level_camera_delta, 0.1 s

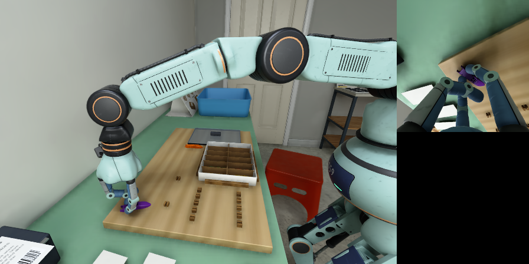R -190 341 358, -6 100 -2, 92 7 38, 23, tips 0 27 106, 14 7 150, -14 7 149. Base. Camera 1181, -1 39 92, 100 2 0

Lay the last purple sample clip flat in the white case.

R500499500500500500485t500500499i492500498m507499498 B500500500
